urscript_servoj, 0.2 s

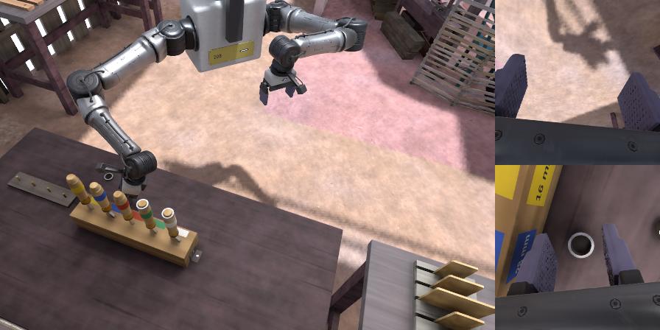R joints 78 71 -94 91 62 -94 -51, 468 -583 53, -14 -48 -87, -96 28 0, 48. L joints 104 18 -85 103 105 -96 86, 448 3 277, 0 0 -100, 0 -100 0, 94. Torso joints 262. Base. Camera 1151 -518 983, -53 32 -79, 45 89 6
servoj([1.3693, 1.2413, -1.6386, 1.5805, 1.0898, -1.6382, -0.8924]) # right
rq_move(125) # right
servoj([1.8099, 0.3208, -1.4884, 1.7952, 1.8286, -1.6715, 1.4972]) # left
rq_move(0) # left
set_torso([0.262])
set_base([0.000, 0.000, 0.0000])

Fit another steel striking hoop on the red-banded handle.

servoj([1.3496, 1.2364, -1.6435, 1.5677, 1.0839, -1.6142, -0.8878]) # right
